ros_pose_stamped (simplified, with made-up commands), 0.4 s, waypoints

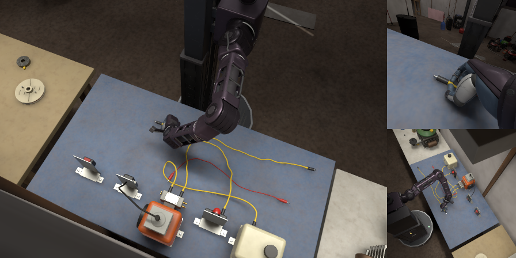R -115 -420 -2, -47 -2 -88, -4 100 0, 0, tips 15 31 89, 16 48 91, 5 37 55, -8 35 49, -18 34 44. Base. Camera 205 -901 1197, -15 39 -91, 92 39 2
pose: {position: {x: -0.1152, y: -0.4198, z: -0.0024}, orientation: {x: 0.022, y: -0.969, z: 0.005, w: 0.244}}
gripper: {position: 0.0000}
thumb: {thumb_x: 0.0146, thumb_y: 0.0315, thumb_z: 0.0893}
index: {index_x: 0.0155, index_y: 0.0476, index_z: 0.0905}
middle: {middle_x: 0.0055, middle_y: 0.0373, middle_z: 0.0552}
ring: {ring_x: -0.0080, ring_y: 0.0351, ring_z: 0.0491}
little: {little_x: -0.0180, little_y: 0.0342, little_z: 0.0445}
base: {forward: 0.0000, left: 0.0000, turn_left: 0.000}

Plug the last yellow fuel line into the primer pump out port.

pose: {position: {x: -0.1152, y: -0.4198, z: 0.0176}, orientation: {x: 0.022, y: -0.970, z: 0.005, w: 0.244}}
thumb: {thumb_x: 0.0147, thumb_y: 0.0325, thumb_z: 0.0894}
index: {index_x: 0.0157, index_y: 0.0463, index_z: 0.0894}
middle: {middle_x: 0.0055, middle_y: 0.0369, middle_z: 0.0546}
ring: {ring_x: -0.0081, ring_y: 0.0352, ring_z: 0.0492}
little: {little_x: -0.0177, little_y: 0.0343, little_z: 0.0444}
base: {forward: 0.0000, left: 0.0001, turn_left: 0.000}
